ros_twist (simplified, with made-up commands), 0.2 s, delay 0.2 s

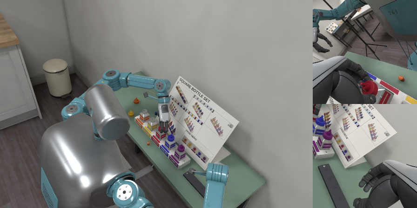R 440 -341 153, 0 0 -100, 92 39 -1, 25, tips 15 27 124, 24 67 125, 6 66 125. L 478 49 102, 0 0 -100, 39 92 0, 24, tips 14 -27 124, 25 -67 125, 6 -66 124. Base. Camera -148 -657 1092, 47 58 -66, 81 -59 6

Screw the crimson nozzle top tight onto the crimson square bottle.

right_twist: {linear: {x: 0.000, y: 0.000, z: 0.000}, angular: {x: 0.00, y: 0.00, z: 0.00}}
right_gripper: {position: 0.025}
right_thumb: {thumb_x: 0.000, thumb_y: 0.000, thumb_z: 0.000}
right_index: {index_x: 0.000, index_y: 0.000, index_z: 0.000}
right_middle: {middle_x: 0.000, middle_y: 0.000, middle_z: 0.000}
left_twist: {linear: {x: 0.001, y: 0.002, z: -0.001}, angular: {x: 0.01, y: 0.00, z: -0.80}}
left_gripper: {position: 0.009}
left_thumb: {thumb_x: 0.000, thumb_y: 0.000, thumb_z: 0.000}
left_index: {index_x: 0.000, index_y: 0.000, index_z: 0.000}
left_middle: {middle_x: 0.000, middle_y: 0.000, middle_z: 0.000}
cmd_vel: {linear: {x: 0.000, y: 0.000}, angular: {z: 0.00}}
